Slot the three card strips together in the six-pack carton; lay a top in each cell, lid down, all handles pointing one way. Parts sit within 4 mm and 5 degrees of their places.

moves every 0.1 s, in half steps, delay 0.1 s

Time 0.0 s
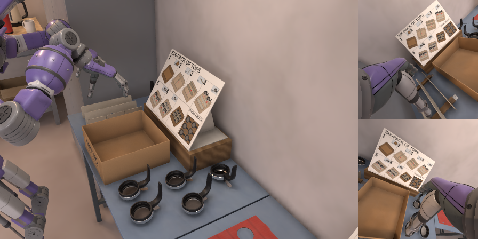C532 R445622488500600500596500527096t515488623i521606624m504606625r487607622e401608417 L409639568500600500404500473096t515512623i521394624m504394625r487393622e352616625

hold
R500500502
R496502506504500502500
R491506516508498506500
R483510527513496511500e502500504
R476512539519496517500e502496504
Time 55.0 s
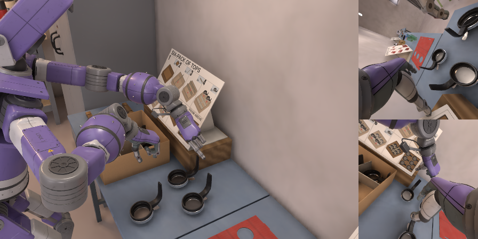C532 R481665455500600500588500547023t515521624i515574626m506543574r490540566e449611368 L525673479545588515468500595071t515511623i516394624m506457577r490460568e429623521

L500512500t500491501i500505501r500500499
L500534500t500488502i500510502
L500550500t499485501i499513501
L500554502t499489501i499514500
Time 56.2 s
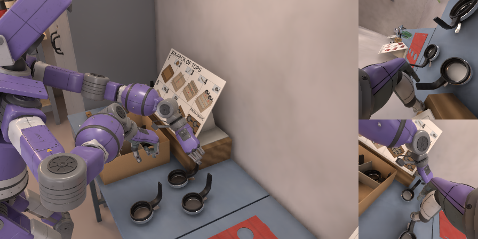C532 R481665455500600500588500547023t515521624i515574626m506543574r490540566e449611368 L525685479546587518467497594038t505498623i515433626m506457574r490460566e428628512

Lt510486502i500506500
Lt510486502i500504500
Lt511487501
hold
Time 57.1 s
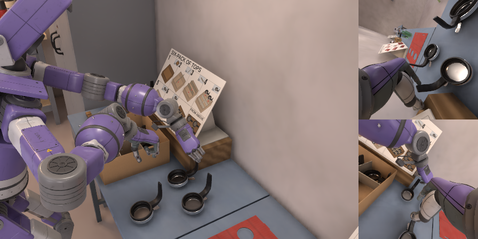C532 R481664455500600500588500547023t515521624i515574626m506543574r490540566e449611368 L525685479546587519467497594031t504495623i516442626m506457574r490460566e428628513

hold
Lt511486501
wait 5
Lt511496501i500502499
Lt511491501i501507498m500500499r500500499
Lt511484500i502513495m500500497r500500497
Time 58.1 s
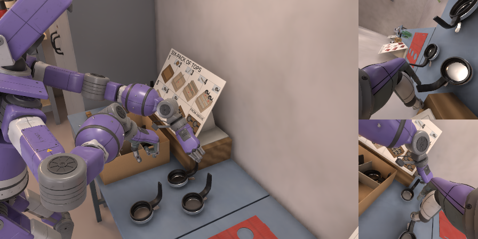C532 R481664455500600500588500547023t515521624i515574626m506543574r490540566e449611368 L525685479546587518467498594030t504495623i516444625m506457574r490460566e428628513

Lt512477500i503515494m500500497
Lm500500497r500500497
Lt511477499m500500497r500500497
L504504500500500500500t511478499i500505499m500500497r500500497
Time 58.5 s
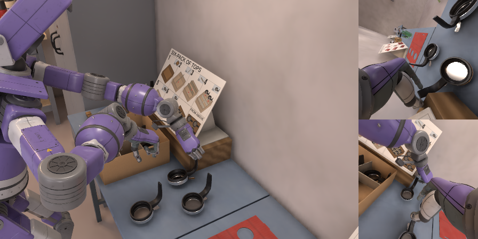C532 R481664455500600500588500547023t515521624i515574626m506543574r490540566e449611368 L525685480546587518467497594019t504491623i519458620m506457570r490460563e428628513

Lt511478499m500500497r500500497
Lt510481499i502510497m500500497r500499497
Lt503489498i502510496m500500497
Lt500491498i502511495m500500497r500499498
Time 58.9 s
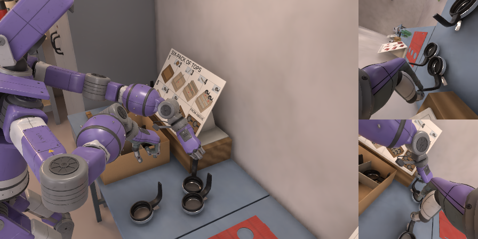C532 R481665455500600500588500547023t515521624i515574626m506543574r490540566e449611368 L526686479546587519467497594002t513475623i519460621m506457566r490459559e429628513

Lt499489497i502511494r500499498
Lt500485497m500499498
L500500500t500487498i501508496
Lt501495499i501503498m500499500
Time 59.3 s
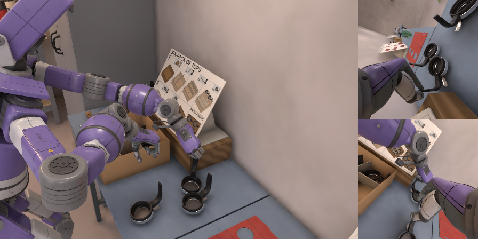C532 R481664455500600500588500547023t515521624i515574626m506543574r490540566e449611368 L526686479546587518467497594001t511475623i519462621m506456563r490458556e428628513

Lt501501500i500501500m500501501r500500501
Lt501502500i500499501
Lt501501500
Lt501502500i500498501
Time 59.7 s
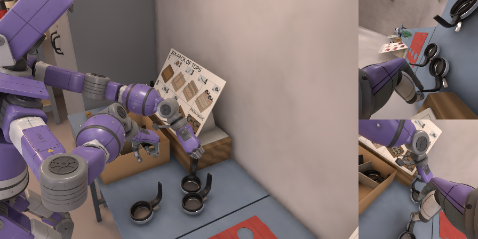C532 R481665455500600500588500547023t515521624i515574626m506543574r490540566e449611368 L526686479546587518467498594004t511478624i519461621m506457564r490458557e428628513

Lt501504500i499494502m500500501r500501501
Lt502509500i497477504m500500505r500501504
Lt502511501i496467503m500500506r500501506
Lt503511501i497474502m500500506r500501506
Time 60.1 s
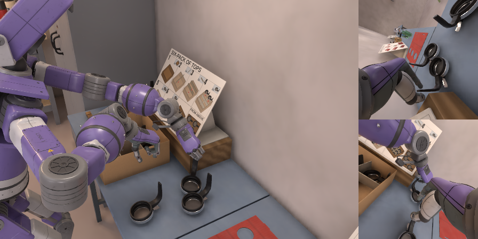C532 R481665455500600500588500547023t515521624i515574626m506543574r490540566e449611368 L526686479546587518467498594014t512482624i517449625m506457567r490459560e428628513

Lt504511500i499485500m500500502r500501504
Lt505511500i500495500m500500502r500500503
Lt506512500m500500502
L496498504494500502500t506513500m500500503
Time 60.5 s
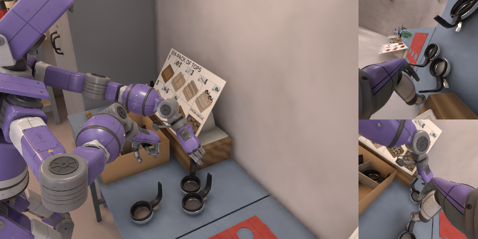C532 R481665455500600500588500547023t515521624i515574626m506543574r490540566e449611368 L526685479547587518468498595027t513484624i515428625m506457572r490460565e428628513

L494494504t506514500
L494484504496500502500t506513500e501490524
L496472504t506513500e503482524
L500464502t503508500e505480518
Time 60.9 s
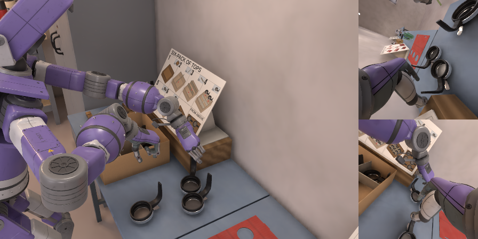C532 R481665455500600500588500547023t515521624i515574626m506543574r490540566e449611368 L525682479546588516468500595037t517494624i515427625m506457574r490460566e429627516

L502466496t498494500e504484510
L502476496t496489500
Lt497489500
L500498502t498492500
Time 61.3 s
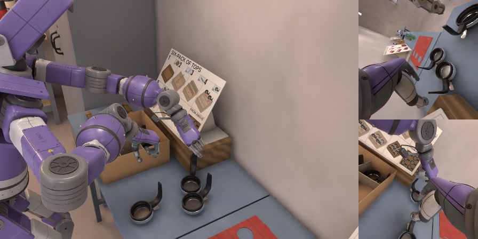C532 R481665455500600500588500547023t515521624i515574626m506543574r490540566e449611368 L525676478545588515468500595033t516490624i515427625m506457574r490460566e429624519

Lt499494500
Lt500494500
Lt500495500
R502500500500498500500 L500500502
